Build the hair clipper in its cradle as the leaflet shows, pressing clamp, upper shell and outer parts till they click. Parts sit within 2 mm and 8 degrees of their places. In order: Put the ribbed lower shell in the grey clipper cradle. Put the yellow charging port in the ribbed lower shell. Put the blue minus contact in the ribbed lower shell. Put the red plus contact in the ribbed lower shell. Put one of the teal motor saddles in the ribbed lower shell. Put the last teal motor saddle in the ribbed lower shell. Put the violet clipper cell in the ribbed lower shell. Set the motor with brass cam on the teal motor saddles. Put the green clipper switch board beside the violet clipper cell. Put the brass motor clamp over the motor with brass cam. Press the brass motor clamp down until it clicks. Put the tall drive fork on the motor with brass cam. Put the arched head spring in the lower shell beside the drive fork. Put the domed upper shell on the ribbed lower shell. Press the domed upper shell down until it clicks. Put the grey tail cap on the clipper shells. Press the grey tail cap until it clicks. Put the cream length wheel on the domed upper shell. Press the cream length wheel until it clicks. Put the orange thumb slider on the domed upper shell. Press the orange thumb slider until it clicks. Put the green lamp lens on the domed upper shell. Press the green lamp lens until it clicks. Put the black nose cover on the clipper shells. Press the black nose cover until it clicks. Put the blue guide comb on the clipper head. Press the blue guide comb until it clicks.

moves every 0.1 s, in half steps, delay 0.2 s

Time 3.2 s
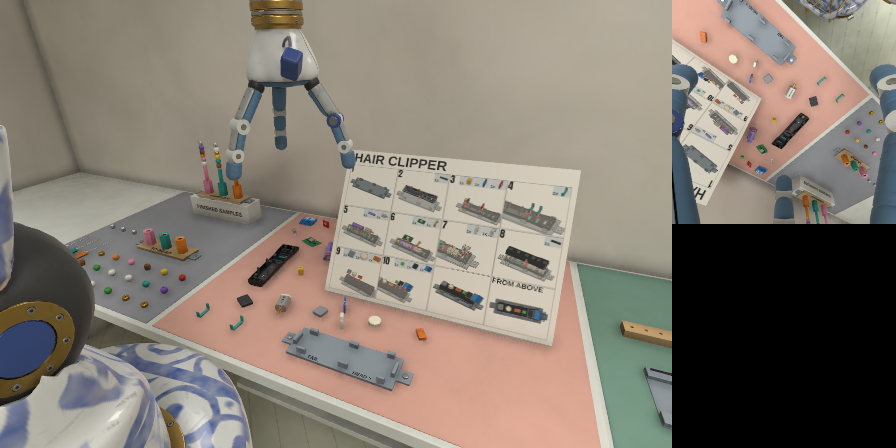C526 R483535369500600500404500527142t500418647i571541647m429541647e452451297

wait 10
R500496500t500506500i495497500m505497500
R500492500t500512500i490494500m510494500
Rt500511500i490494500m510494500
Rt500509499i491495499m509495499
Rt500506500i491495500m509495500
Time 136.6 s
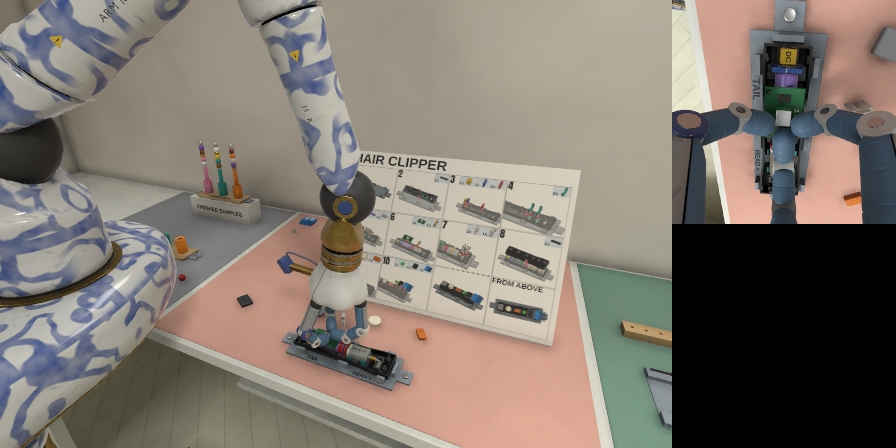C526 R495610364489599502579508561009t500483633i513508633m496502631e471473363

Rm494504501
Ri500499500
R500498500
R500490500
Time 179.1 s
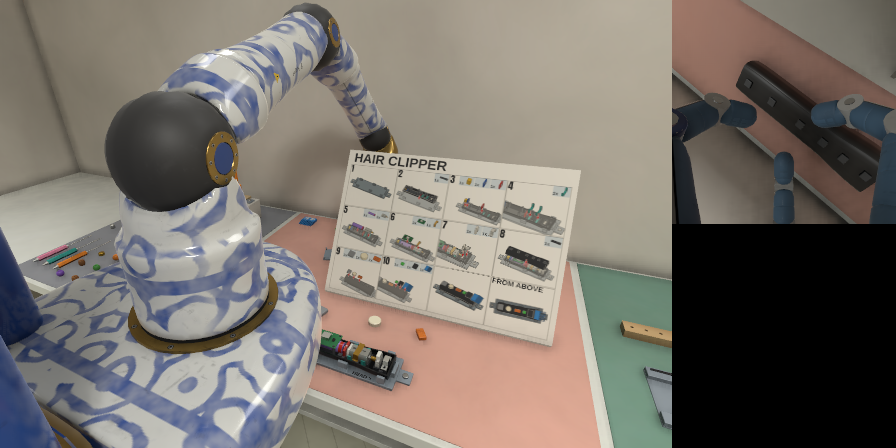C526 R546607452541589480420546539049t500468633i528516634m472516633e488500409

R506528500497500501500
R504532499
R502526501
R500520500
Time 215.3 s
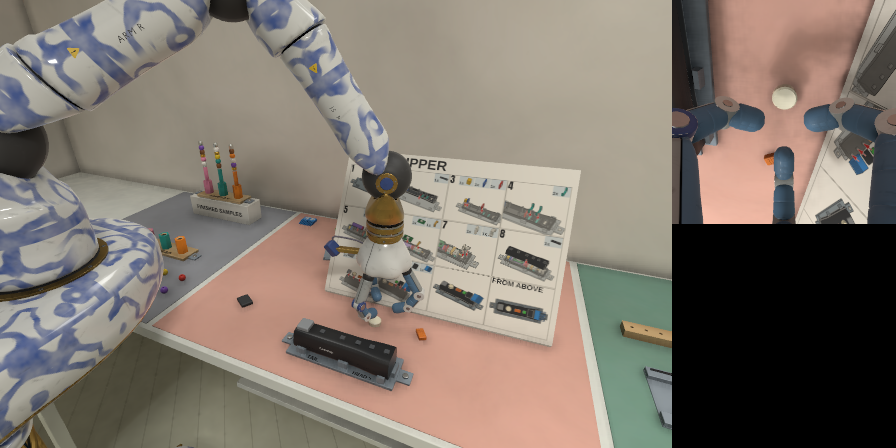C526 R517610381500600500572500570035t500474633i522513633m478513633e467483383

R499528502
R499520502
R500514500
hold
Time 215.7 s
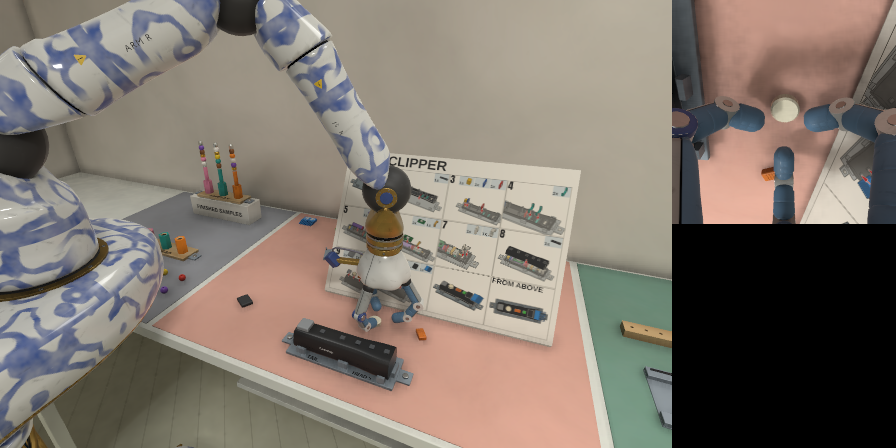C526 R517616381500600500571500570035t500474633i522513633m478513633e469488383

hold
R500500500
hold
Rt500502500i498498500m503498500
Rt500504500i496497500m504497500
Ri496497500m505497500
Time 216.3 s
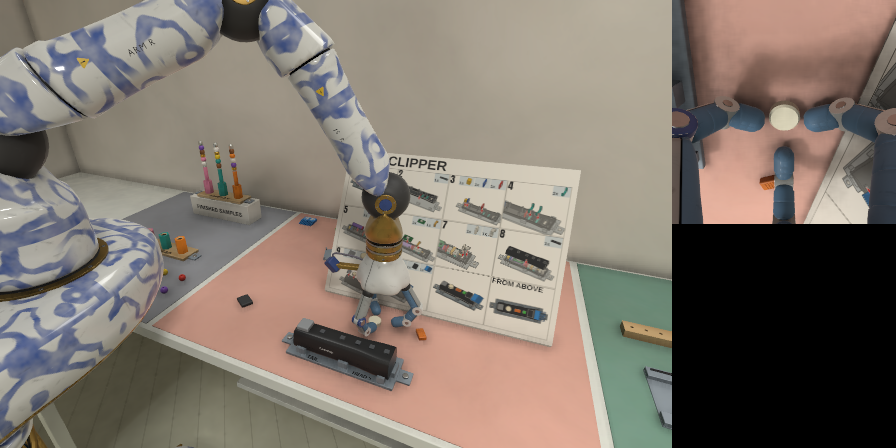C526 R517618381500600500571500570035t500474633i522513633m478513633e470489383

Rt500504500i496498500
Rt500500499i498500499m502499499
Rt500502498i496498497m504498497
Rt500502498i496497497m504498497
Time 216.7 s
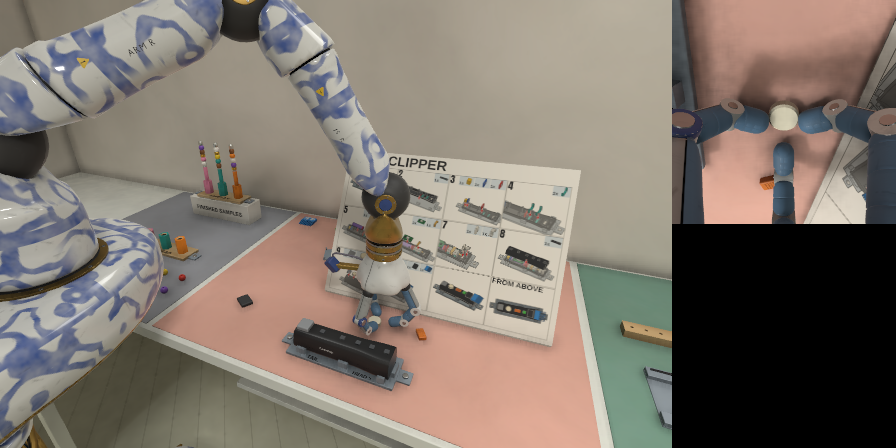C526 R517618381500600500571500570027t500478633i519510633m482510633e470489383

R500494500t500503499m504498498
R499488497i497496499
R494472492t500504499
R488456484t500504498i496495498m501499500
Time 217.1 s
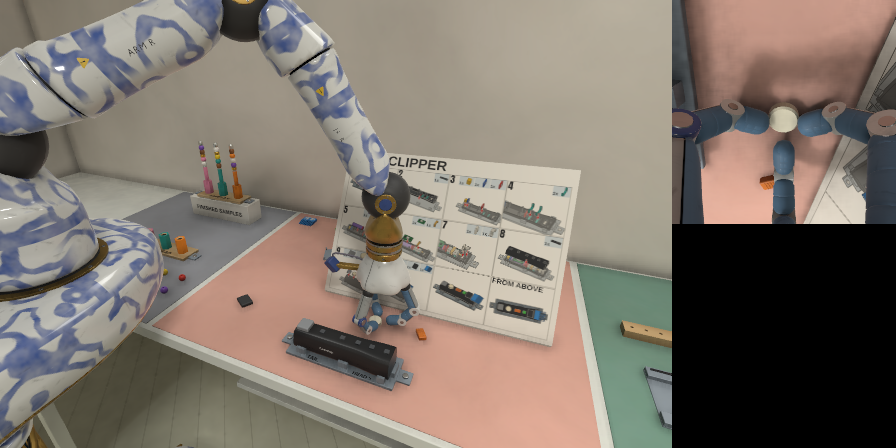C526 R517618381500600500571500570022t500478632i517511632m486508630e470489383

R473444466500498500500
R456442448e467436473
R437452442500508500500
R422466448499518502500i498495498m500501501
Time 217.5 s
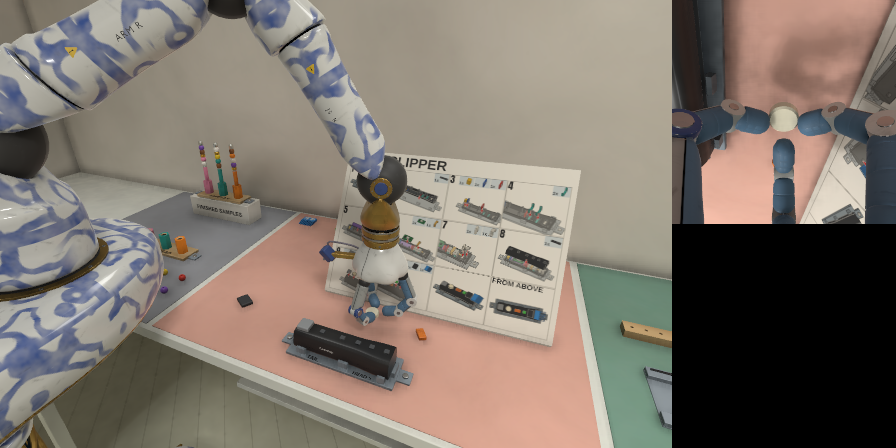C526 R514609377501600500571499571021t500479633i517511633m488507630e466480380

R423484459499522502500t500503499m499501501
R432502470499522502500t500502499i499495498
R459518483499516502500i499496499m498501501
R482526492i499497499
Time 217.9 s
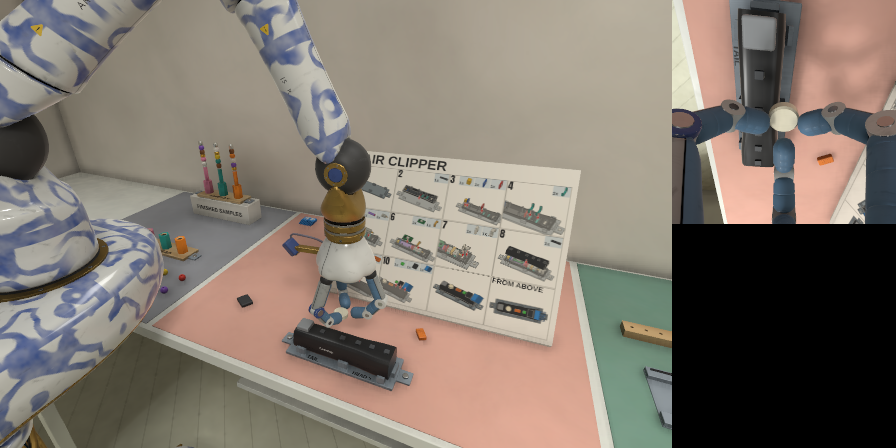C526 R499602366501600501577499563021t500479633i517511633m488507630e459468374

R494518498t500502499
hold
hold
hold
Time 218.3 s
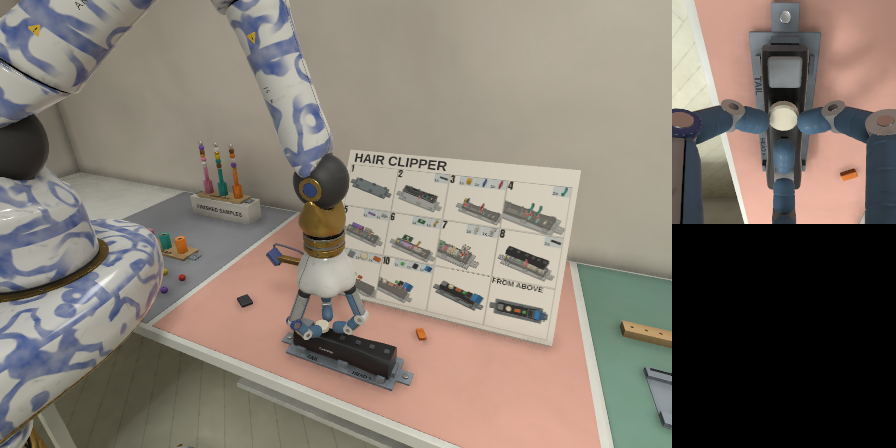C526 R493606364500600500582500558023t500478633i518510633m486508631e460469372

R502500501501502498500i498497498
R501502503499502496500
R500504500499500496500
R500504500t500503498i497496498m501499500
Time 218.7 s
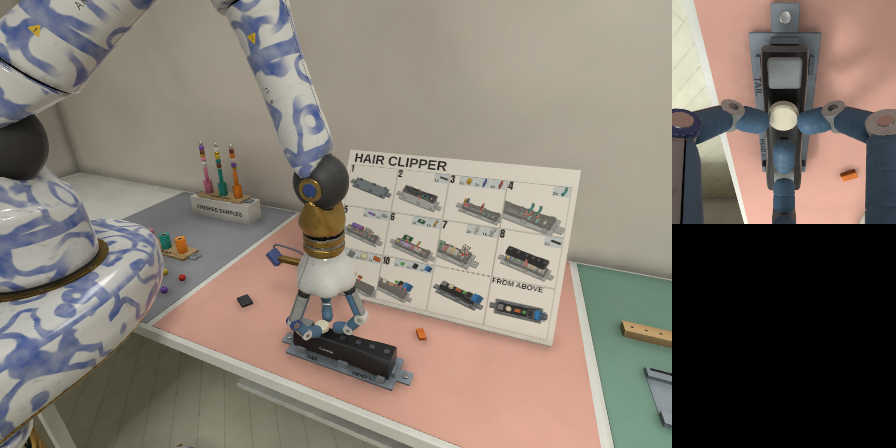C526 R493606364500600500582500558023t500478633i518510633m486508631e460469372

R500504500m501499499
R500504500t500504498
R500504500t500503498
R500504500
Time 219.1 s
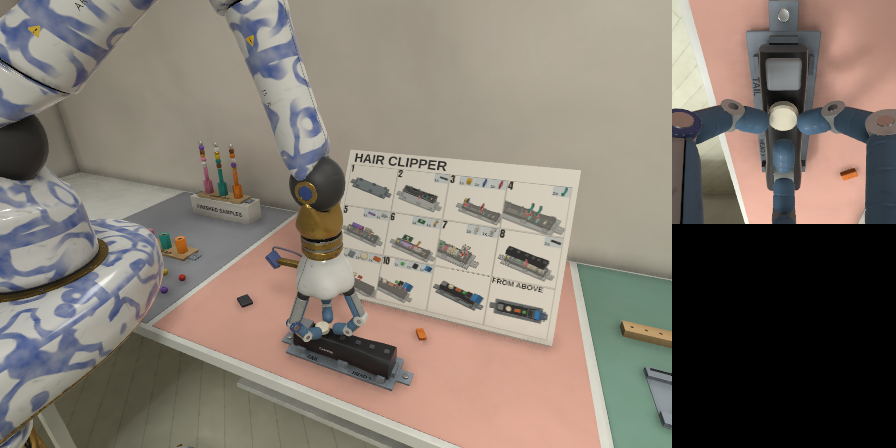C526 R493607364503600500582498557022t500478633i518510633m487508631e460469371

R500504500
hold
Rt500504499i496495497m501499500
hold
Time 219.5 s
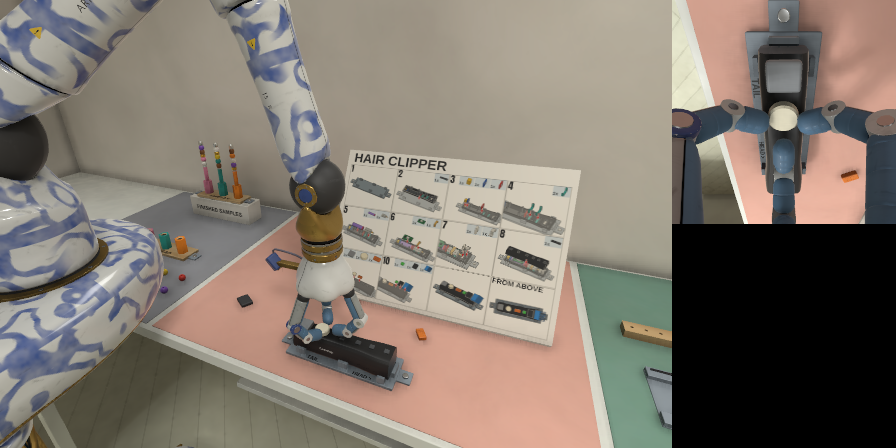C526 R493607364503600500582498557022t500478633i518511633m487507630e461470371

Rt500503499i497496498
Rt500501499i499498499m500501500
Rt500499500i501500500m499501500
Rt500498500i501501500m498501500
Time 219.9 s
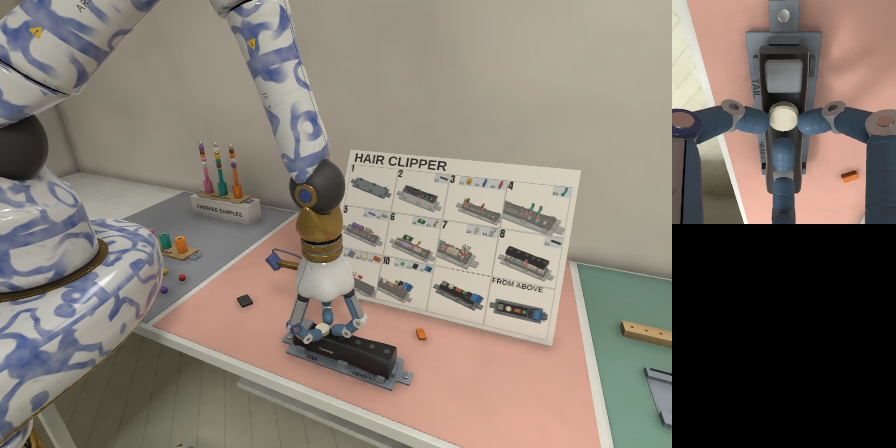C526 R493607364503600500582498557021t500479633i517511633m488507630e461470371

Rt500497500i502501500m497501500
Rt500496500i503502500m497502500
Ri504502500m493504501
Rt500499500i503501500
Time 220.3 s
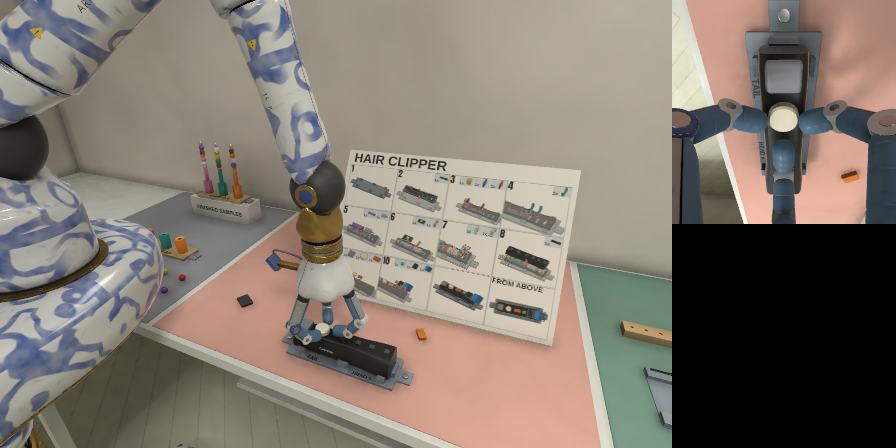C526 R493608364503600500582498557024t500477633i518511633m486508630e461470371

Rm495503502
Rm497502501
R500496500
R500484500
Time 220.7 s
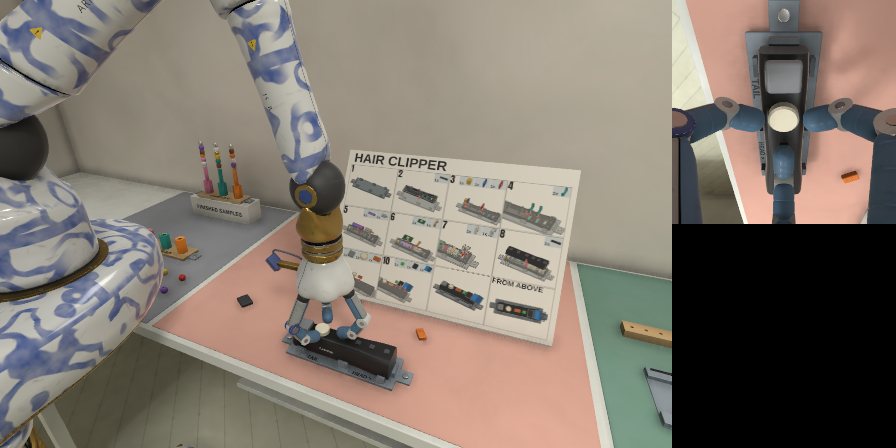C526 R493608364503600500582498557033t500474633i522513633m480511632e461470371

R500472500
R500478500
hold
hold
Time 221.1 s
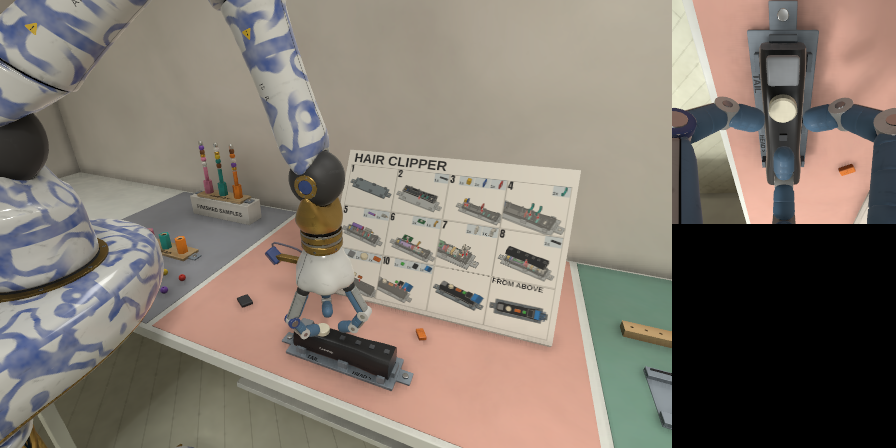C526 R494604364503600500582498557035t500474633i522513633m478512632e459468371

hold
R497502501t500506500i495497500m504498501
R495502503499500502500
R495502503m504498500
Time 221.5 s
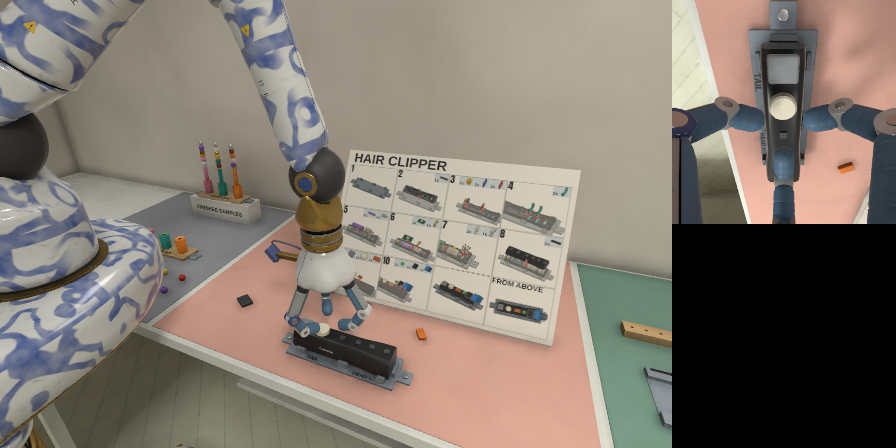C526 R494604364503600500582498557035t500475633i522513633m478512632e458467372

R495502503499500502500t500503500i495497500m505497500
R496502501t500503500i495497500m505497500
R496502501501500503500t500503500i495497500m505497500
R495502503t500504500i495497500m505497500
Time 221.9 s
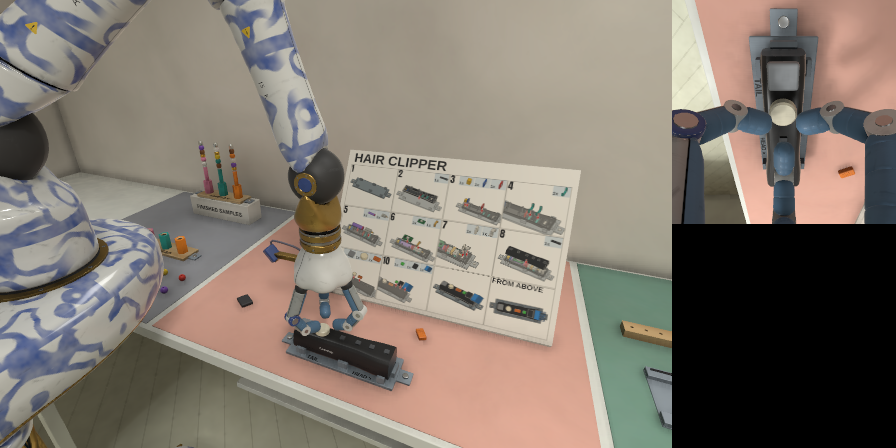C526 R492604365501600500582499557022t500481633i516509633m484510633e458468372

R495502503499498502500t500504500i495497500m505497500
R495502503t500504500i495497500m505497500
R495504503500500500500t500505500i495497500m505497500
R496508501t500505500i495497500m505497500
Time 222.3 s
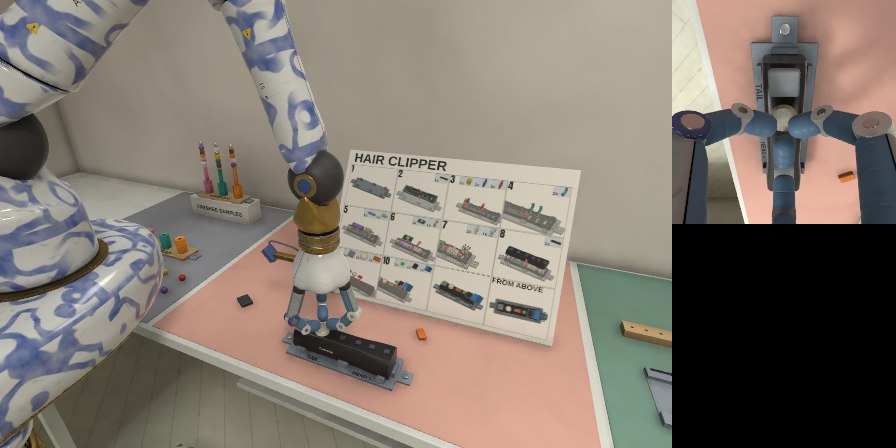C526 R491605365500600500581500558010t500486633i510506633m489506633e458468373

R498512499t500505499i496497499m505497499
R500516500t500505500m504498499
R500520500t500505500i497499499
R500526500t500505496i492497494m508496494
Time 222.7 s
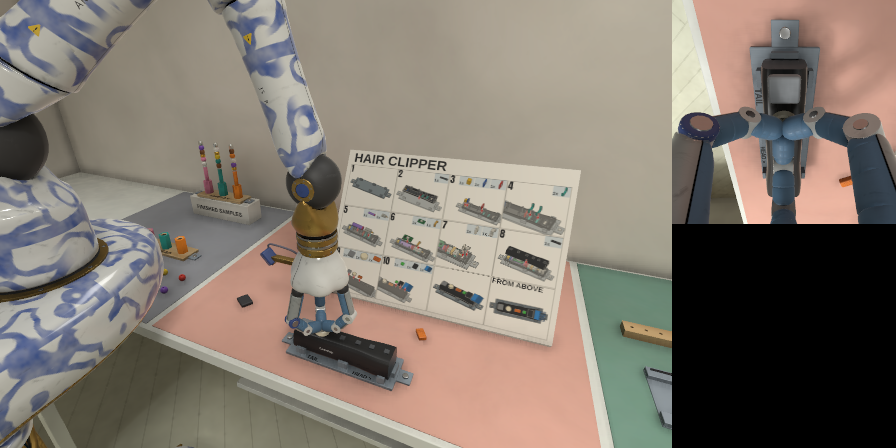C526 R491606365500600500582500558000t500490633i507503633m493503633e459469372

R500532500t500515487i478488479m521488479
R500534500t500524477i469483462m530483462
R500532500t500525476i468483459m531482459
R500532500t500525477i468483460m531482460
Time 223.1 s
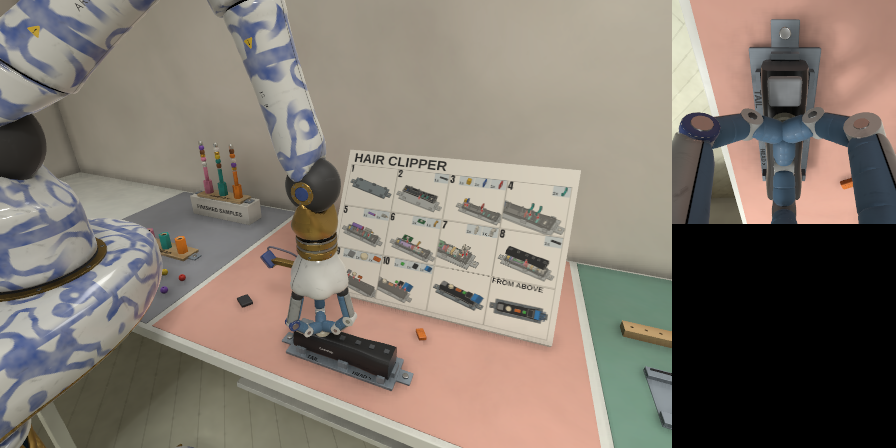C526 R491607365501600500582499558000t500493629i506502630m495503629e460469372

hold
R504502501500500500500
hold
Rt500525475i468484457m530482458
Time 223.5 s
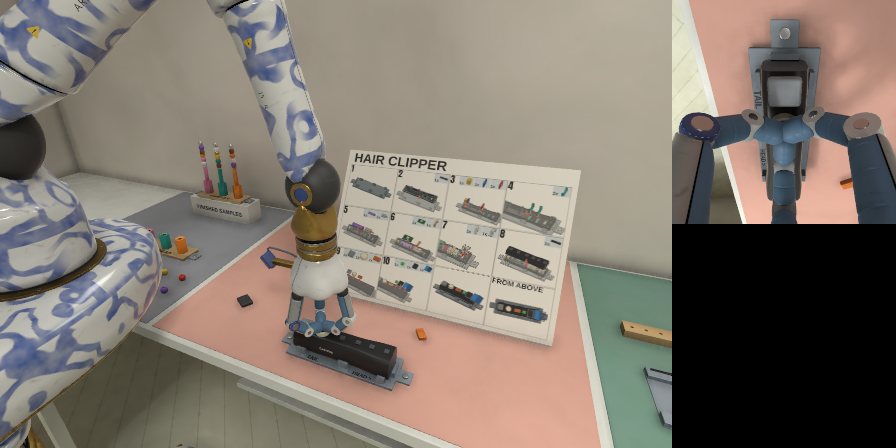C526 R491607365501600500582499558000t500493630i506502630m495503630e460470372

Rt500525474m531482457
hold
R500504500m530483457
R500502500t500524474i469485456
R500500500m530484457
R498498499i469485457
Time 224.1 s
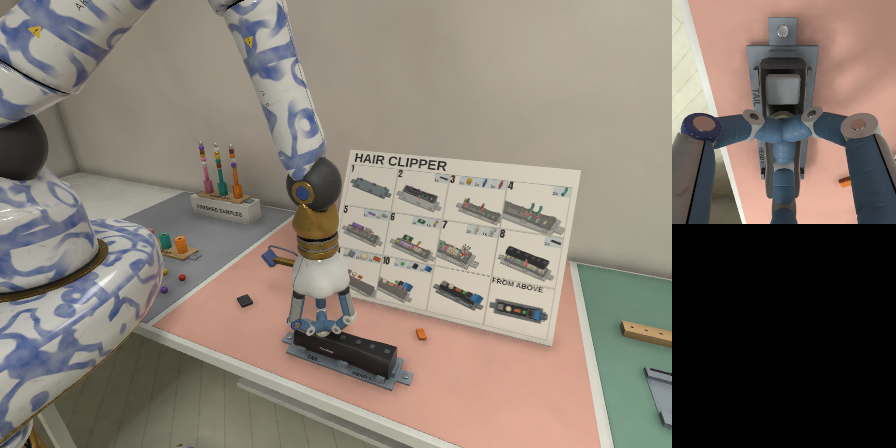C526 R491607365501600500582499558000t500493631i506501631m495503631e460469372

R496498499499500502500t500518482i475488469m524487469
R499496497t500502495i492498490m507496490
R508482501499506502500t500488502i509507500m490506500
R520468502499516502500t500486503i512509502m487508502
R548472507500536500500t500489503m489506504
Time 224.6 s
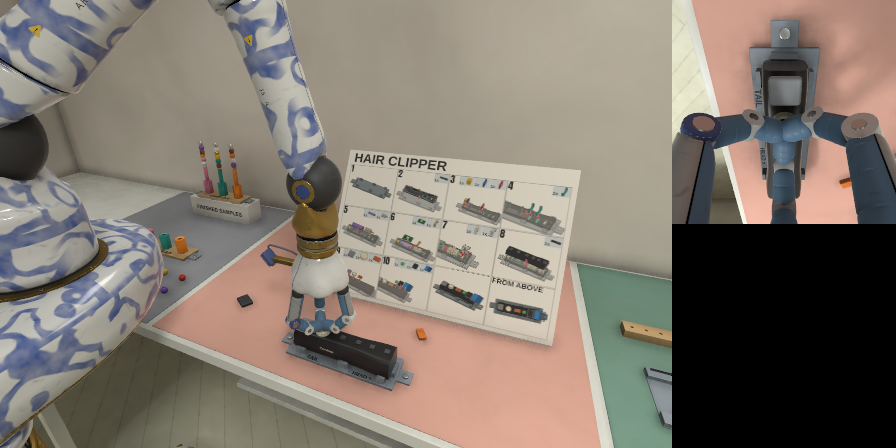C526 R491606365500600500582500558000t500493631i506501631m495503631e459469372

R579486510500554500500i506504502
R599496513500568500500
R605500512500574500500m499501500
R603504514501572498500
